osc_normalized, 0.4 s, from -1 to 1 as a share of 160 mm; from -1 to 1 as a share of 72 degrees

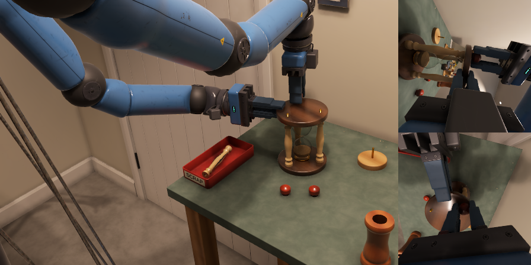R 659 -7 168, 0 0 -100, 86 51 0, 24. L 609 5 146, 45 -89 0, 0 0 100, 13. Base. Camera -96 -718 718, 46 72 -52, 79 -60 -12

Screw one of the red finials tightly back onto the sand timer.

[0.000, 0.000, 0.000, 0.000, 0.000, -0.662, 1.00, 0.000, 0.000, 0.000, 0.000, 0.000, 0.000, 0.99, 0.000, 0.000, 0.000]
